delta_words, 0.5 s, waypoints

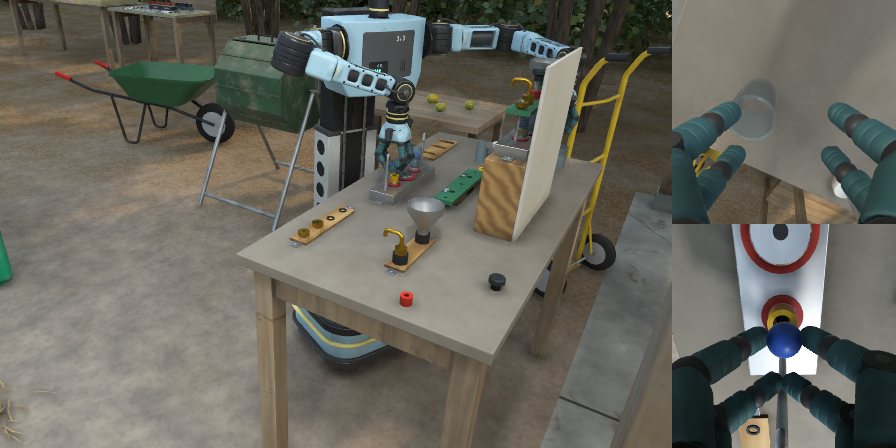R 179 550 1443, 0 100 0, 84 0 -55, 20, tips 19 -17 131, 19 18 131, -19 6 127, -19 -8 128. L 734 501 1709, -1 100 -1, -100 -1 3, 60, tips 19 38 131, 19 -38 131, -19 -38 131, -19 37 131. Base. Camera 1481, 1 46 89, 100 -3 0

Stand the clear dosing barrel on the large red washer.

R right 0 close 15t500508497i500487495m500499499r500501499 L right 38 down 7 away 19 ccw 4 open 1t500500500i500500500m500499500r500500500 B500500500
